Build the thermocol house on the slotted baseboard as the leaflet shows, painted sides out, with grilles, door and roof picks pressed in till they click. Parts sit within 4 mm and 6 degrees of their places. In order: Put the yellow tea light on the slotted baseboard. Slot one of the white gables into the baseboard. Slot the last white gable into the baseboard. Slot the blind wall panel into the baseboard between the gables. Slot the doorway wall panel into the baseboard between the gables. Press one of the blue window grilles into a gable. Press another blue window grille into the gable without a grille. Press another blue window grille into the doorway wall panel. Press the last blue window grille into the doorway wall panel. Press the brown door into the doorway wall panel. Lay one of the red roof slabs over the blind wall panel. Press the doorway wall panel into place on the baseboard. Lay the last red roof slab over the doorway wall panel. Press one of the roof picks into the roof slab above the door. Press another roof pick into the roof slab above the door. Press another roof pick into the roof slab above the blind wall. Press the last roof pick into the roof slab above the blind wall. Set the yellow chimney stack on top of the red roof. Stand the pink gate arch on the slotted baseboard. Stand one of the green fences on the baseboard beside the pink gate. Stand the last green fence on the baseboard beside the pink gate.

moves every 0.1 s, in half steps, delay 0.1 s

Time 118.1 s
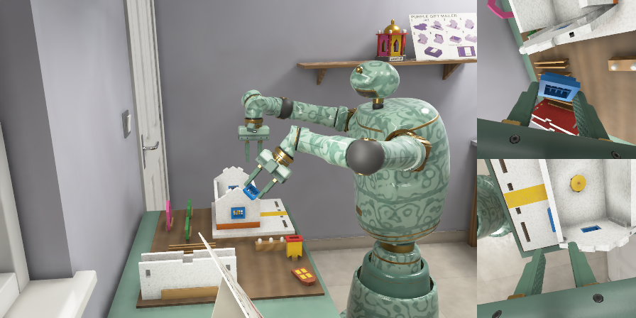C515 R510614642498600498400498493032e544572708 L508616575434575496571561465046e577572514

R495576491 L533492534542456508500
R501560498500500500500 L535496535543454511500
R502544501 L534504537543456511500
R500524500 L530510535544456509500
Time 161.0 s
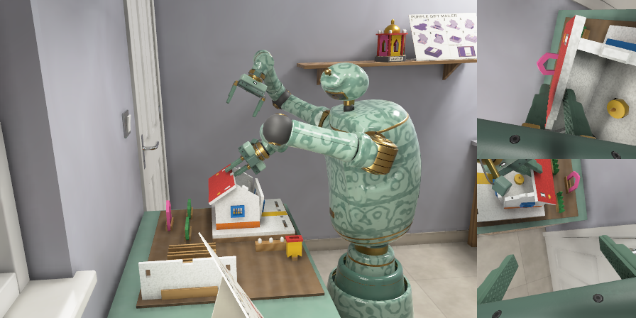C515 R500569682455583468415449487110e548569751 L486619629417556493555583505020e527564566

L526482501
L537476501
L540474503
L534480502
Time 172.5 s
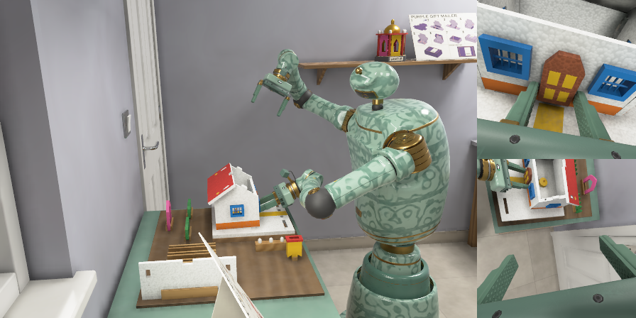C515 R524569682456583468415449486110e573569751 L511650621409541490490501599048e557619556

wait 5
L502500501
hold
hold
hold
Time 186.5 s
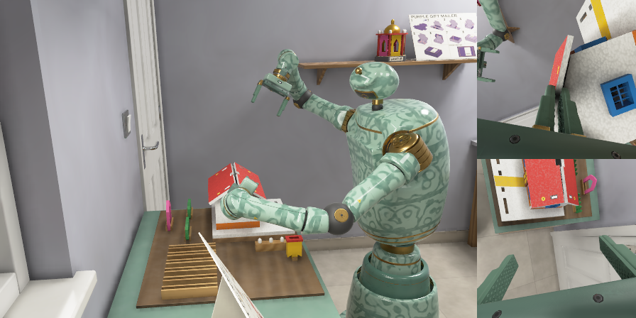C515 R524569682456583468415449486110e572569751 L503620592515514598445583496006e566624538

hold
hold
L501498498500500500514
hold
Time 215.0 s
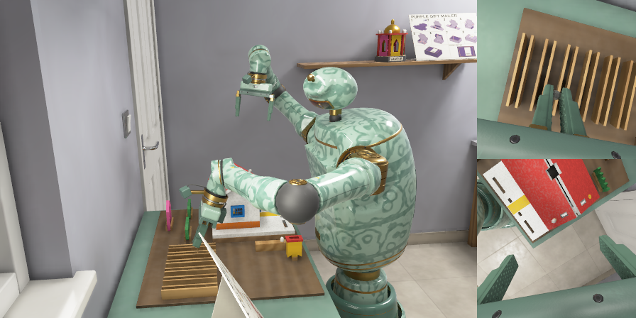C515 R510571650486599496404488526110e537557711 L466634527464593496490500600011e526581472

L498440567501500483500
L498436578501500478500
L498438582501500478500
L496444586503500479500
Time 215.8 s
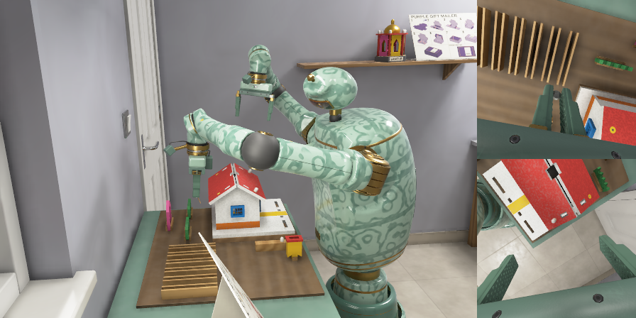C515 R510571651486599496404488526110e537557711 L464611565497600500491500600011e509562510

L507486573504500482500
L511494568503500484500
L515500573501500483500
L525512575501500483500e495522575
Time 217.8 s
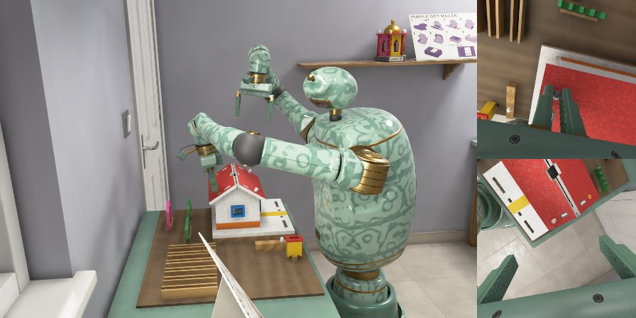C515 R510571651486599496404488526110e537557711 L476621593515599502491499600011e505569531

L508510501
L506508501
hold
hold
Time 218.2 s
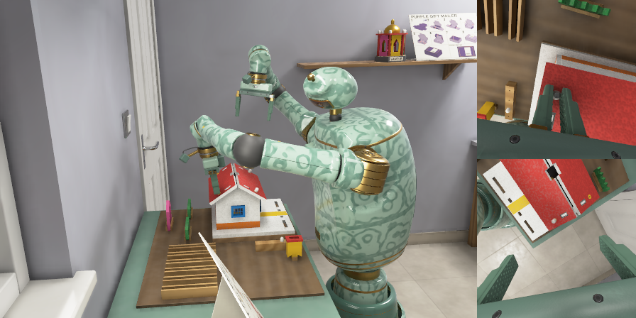C515 R510571651486599496404488526110e537557711 L477623593516599502491499600011e505570531

hold
L498498499
L496494500
hold
hold
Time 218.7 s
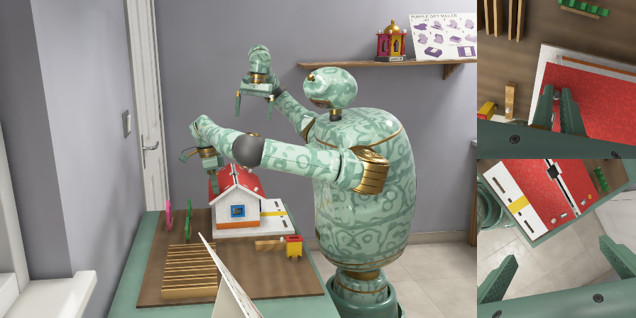C515 R510571651486599496404488526110e537557711 L477622593516599502491499600011e505570531

L503500499
hold
hold
hold
L504504500
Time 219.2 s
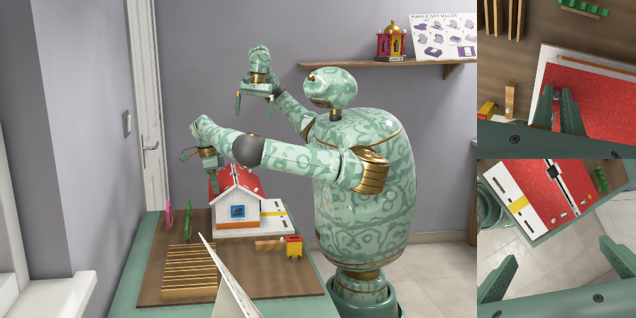C515 R510571651486599496404488526110e537557711 L477622593516599502491499600011e505570531

L506506501
L504506500
L504506500
hold
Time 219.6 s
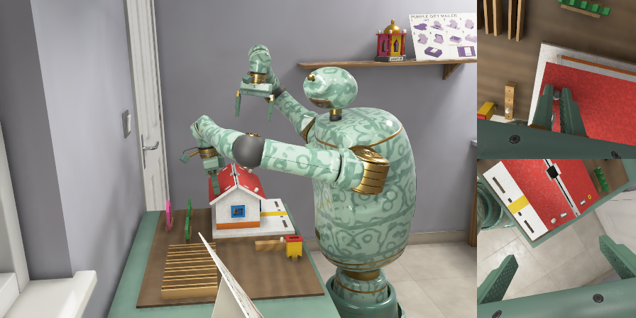C515 R510571651486599496404488526110e537557711 L478623593516599502491499600011e505570531

hold
L500500500
L498498499
L498496499
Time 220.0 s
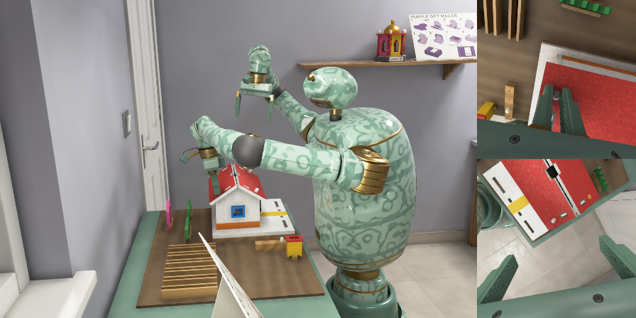C515 R510571651486599496404488526110e537557711 L477623593516599502491499600011e505570531

L500498500
hold
L502500501
hold
hold
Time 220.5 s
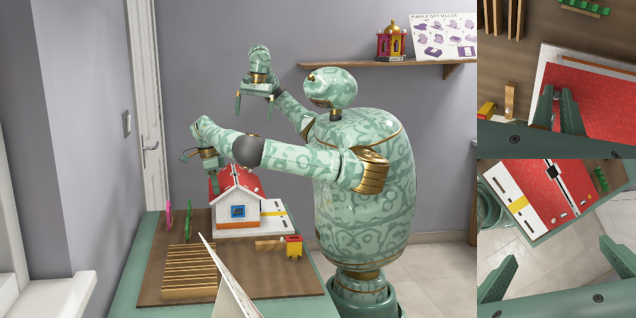C515 R510571651486599496404488526110e537557711 L477623593516599502491499600011e505570531

hold
hold
L501502498
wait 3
L502502501500500500511
hold
hold
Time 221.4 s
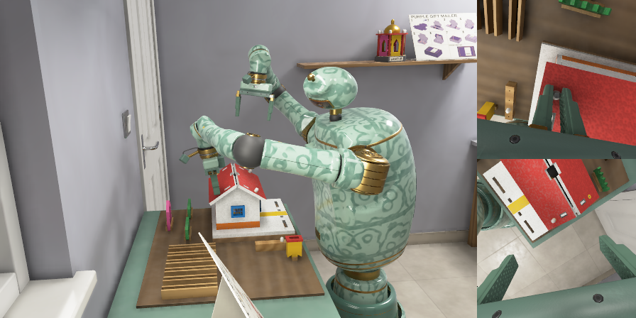C515 R510571651486599496404488526110e537557711 L477623593516599502491499600022e505571531

hold
R504502491503492499460 L500486500
R508506477505480498460 L496464498
R511510461508466497460 L500446485505508502500
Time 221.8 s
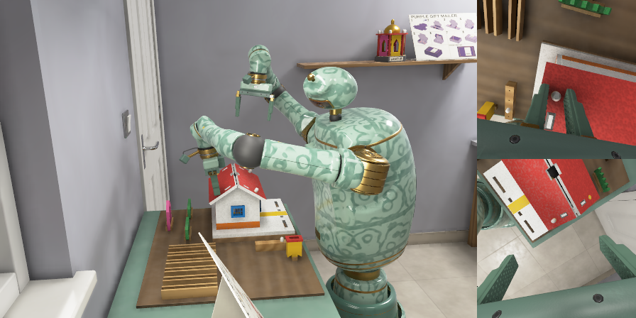C515 R511572649487599496403488522110e535556709 L477621593516599502491499600022e506568531

R513516447511452494500 L510436463514522508500
R512518440512448492460 L520438445521534512500
R511518446510454493460 L528448438525540513500
R511520452507458494460 L531458441523540513500
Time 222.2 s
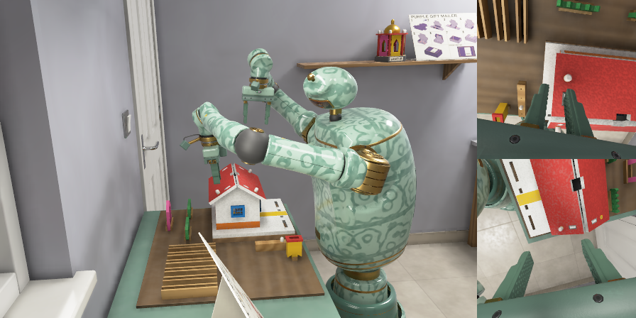C515 R513576638492600501401493486052e526553701 L480608584510599512511487599022e508565513

R510520454506458492487 L527470449518534513500e515522419
R508524453506458492500 L526478452517532512500e516532426
R506524452506458492500 L527482449518534515500
R508524453506458492500 L528484447517534516540
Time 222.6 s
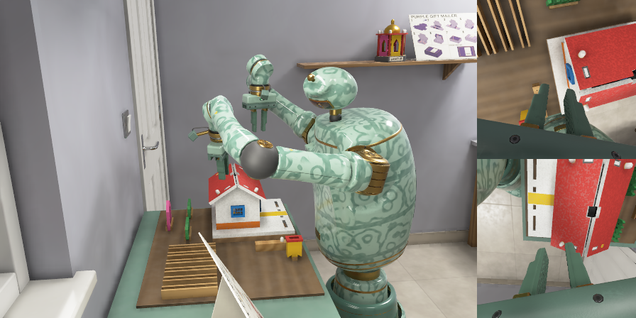C515 R515581627497600505411500455024e517552691 L486602573503597525538476589022e512571495

R509528451506458492500 L530486448516532518540
R509530451504458491500 L528490451514530517540
R506532452502458490500 L528492451514530517540
R506532452502458490500 L529494450513532519540
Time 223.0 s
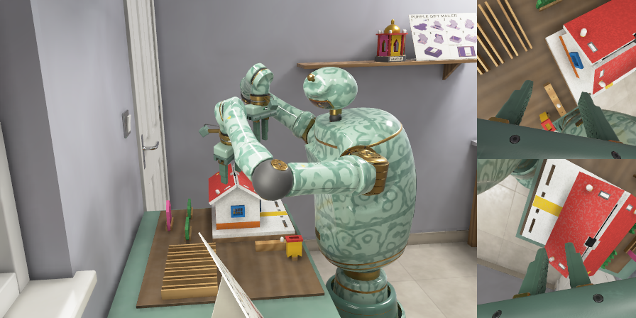C515 R517587616502600509430508429024e509553680 L493599562497593536561473574066e519579480

R506532452504460491500 L532494449514532522528
R506536452502460490500 L532494449514530522500
R509540451500458489500 L528496451512528521500
R508540453501458487500 L528498453510528522500
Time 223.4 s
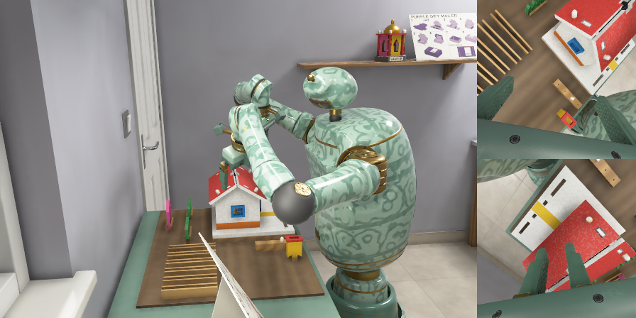C515 R518596605506599513458515411024e503556668 L499598550490587548581479555110e531587467

R507538455500460489500 L530496448510528526500
R507542455500460489500 L531494446512528527500e577538451
R508546453499460487500 L529496450511526525500e575532459
R508546453499460487500 L529494450512526527500
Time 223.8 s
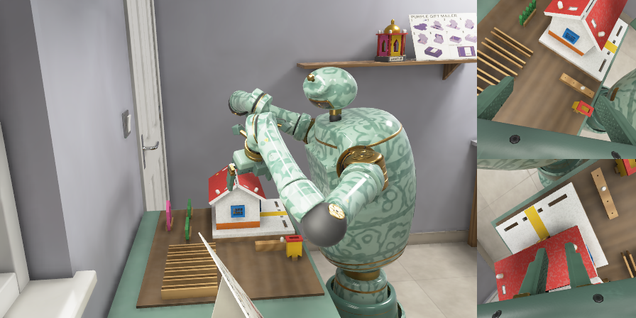C515 R520605595511598517489518402024e499560655 L506597539484580557594493535110e547595457

R506544457499460487500 L533490440513530534500
R509546456499460487500 L536490439509528533500
R512552455498460486500 L529492454506520527500e630440475
R511556457496460485500 L516494474503514517500
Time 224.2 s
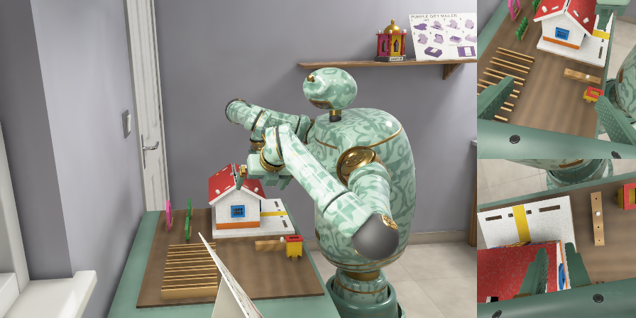C515 R522616585516596522522518404024e497566643 L513595527479571567598514516110e575590449

R509552460496462485500 L506498492501506507500
R511558457496460485500 L499500497
R514570449494452480500 L500500500500500500500
R518580451494452480500
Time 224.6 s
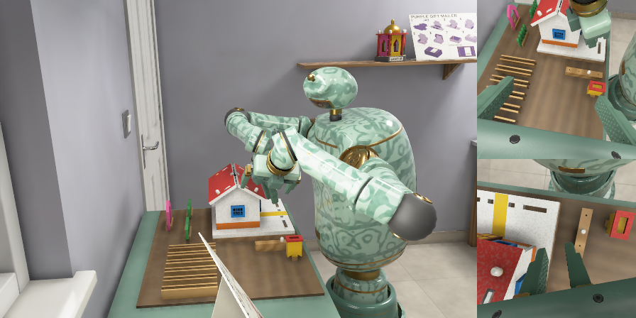C515 R524627576520595525549512414024e496571634 L514595525478569569597520512110e581584449

R520584465494458484500
R518574484496472489500
R516558498498488495500 L500498500
R509534504
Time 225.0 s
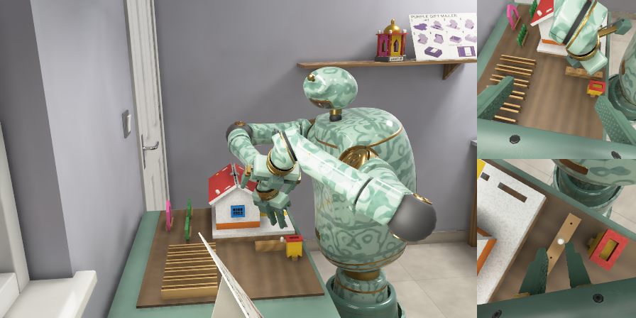C515 R528646569524593529575502434024e498584622 L514595525478569569597520512110e581584449

R505514504498500499500
L502500501
hold
hold
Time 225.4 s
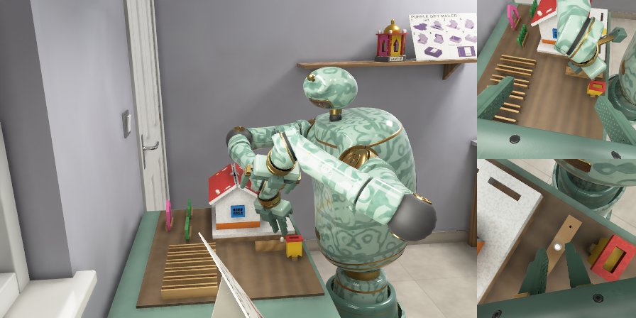C515 R529650569525593529575501434024e498585623 L514595525477569569597520512110e581584449

R503512503499500502500
R507526508
R509530509
R507526508500498500492
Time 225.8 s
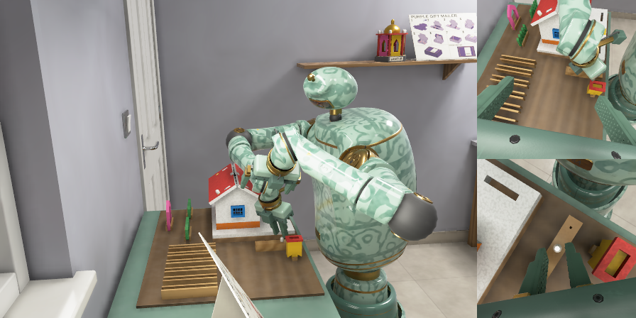C515 R530653570524593528575501434024e497588624 L514595525478569569597520512110e581584449

R505514504
hold
hold
hold
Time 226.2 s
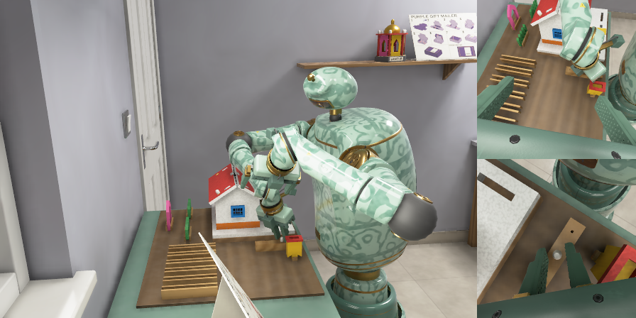C515 R531656571524593529576501435024e497589624 L514595525478569569597520512110e581584449

R500500500500500500492
R500500500500500500493
R502500501500500500495
hold
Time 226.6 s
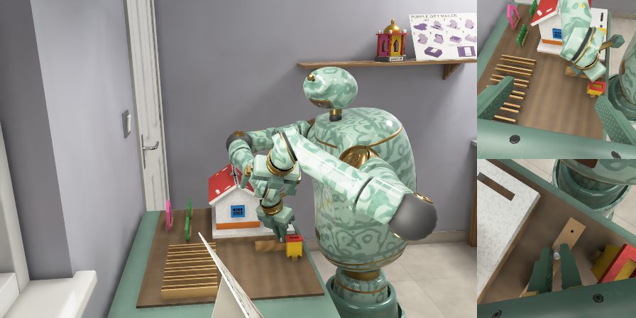C515 R531656571524593529576501435011e497589624 L514595525478569569597520512110e581584449

R502498501500500500496
R500494500
R499476502
R500450504499502502500
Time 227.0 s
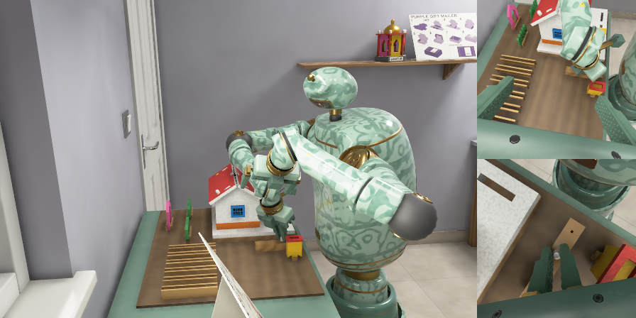C515 R531654571524593529576501435011e497588624 L514595525478569569597520512110e581584449

R501426513501512503500e494468524
R501412527501524503500
R499408541501536503500
R497408551503546503500
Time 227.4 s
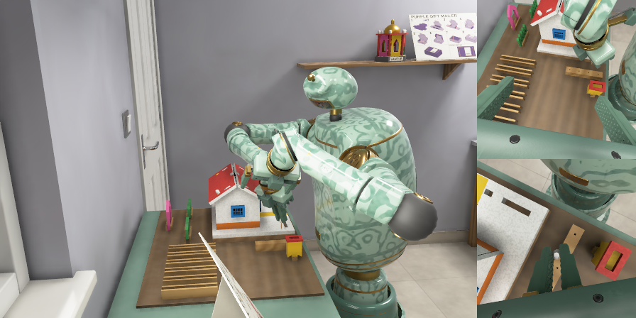C515 R530635576526594524563502422011e495580633 L514595525478569569597520512110e581584449

R493412558504550502500
R488416560504554500500
R482422560504554500500
R476430557504552500500
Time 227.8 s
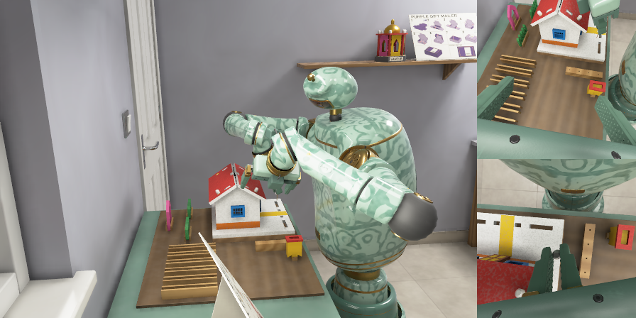C515 R528619587531594515532504406011e495575648 L514595525478569569597520512110e581584449

R476444548505544498500
R477458542505540498500
R471462544506542496500
R465462548506544496500
